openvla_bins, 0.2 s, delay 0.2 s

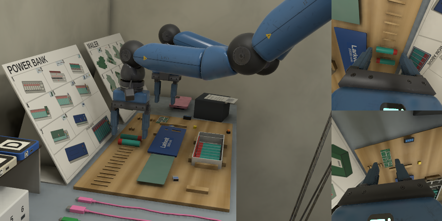R -3 -38 1408, -7 96 28, 97 13 -20, 46. L -103 61 1152, -7 96 28, -98 -11 15, 78. Base. Camera 435, 7 -96 -28

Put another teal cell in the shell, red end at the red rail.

128 128 128 128 128 128 125 127 134 130 128 128 128 212 128 128 128
